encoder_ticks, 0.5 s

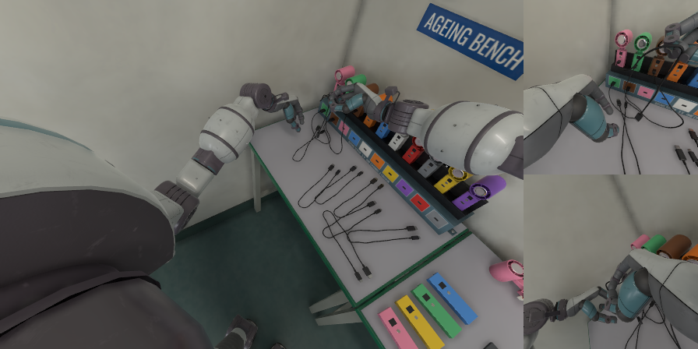R joints 90 19 -109 69 11 17 145, 784 200 234, -30 85 -43, 94 33 0, 0, tips 25 49 134, 29 65 136, 9 56 78. L joints 31 23 -2 85 45 -62 20, 776 290 93, 9 -56 -83, -98 -18 2, 12, tips 21 -35 153, 23 -81 155, 8 -54 93. Torso joints 555. Base. Camera 107 39 743, 48 31 -82, 54 -84 0
3070,2259,807,2832,2172,2238,3700,0,25,49,134,29,65,136,9,56,78,2397,2304,2026,3012,2559,1337,2274,12,21,-35,153,23,-81,155,8,-54,93,555,0,0,2048

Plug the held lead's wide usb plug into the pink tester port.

3071,2257,802,2821,2171,2260,3702,0,25,58,129,30,55,130,9,56,78,2529,2326,1930,2878,2687,1282,1988,11,21,-35,153,23,-81,155,8,-54,94,555,0,0,2048
